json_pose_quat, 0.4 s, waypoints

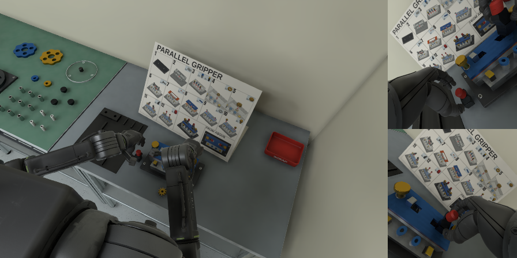R 449 -177 101, 0 0 -100, 99 -15 0, 27, tips 13 21 103, 20 61 105, 5 61 104, -8 34 54, -18 33 49. L 439 7 64, 0 0 -100, -99 15 0, 42, tips 13 -12 104, 20 -67 106, 6 -66 105, -8 -34 55, -18 -33 50. Base. Camera 70 -265 876, 53 11 -84, 28 -96 6
{"right": {"position": [0.449, -0.177, 0.101], "rotation": [0.001, 0.758, 0.652, 0.000], "gripper": 0.027, "thumb": [0.013, 0.021, 0.103], "index": [0.020, 0.061, 0.105], "middle": [0.005, 0.061, 0.104], "ring": [-0.008, 0.034, 0.054], "little": [-0.018, 0.033, 0.049]}, "left": {"position": [0.439, 0.007, 0.064], "rotation": [0.001, -0.653, 0.758, -0.001], "gripper": 0.042, "thumb": [0.013, -0.012, 0.104], "index": [0.020, -0.067, 0.106], "middle": [0.006, -0.066, 0.105], "ring": [-0.008, -0.034, 0.055], "little": [-0.018, -0.033, 0.050]}, "base": [0.000, 0.000, 0.000]}

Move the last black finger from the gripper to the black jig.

{"right": {"position": [0.450, -0.173, 0.083], "rotation": [0.001, 0.758, 0.652, 0.001], "thumb": [0.013, 0.018, 0.104], "index": [0.020, 0.056, 0.105], "middle": [0.005, 0.056, 0.105], "ring": [-0.009, 0.034, 0.056], "little": [-0.018, 0.033, 0.051]}, "left": {"position": [0.439, 0.007, 0.102], "rotation": [0.001, -0.652, 0.758, 0.001], "thumb": [0.013, -0.012, 0.105], "index": [0.020, -0.066, 0.106], "little": [-0.018, -0.032, 0.050]}}
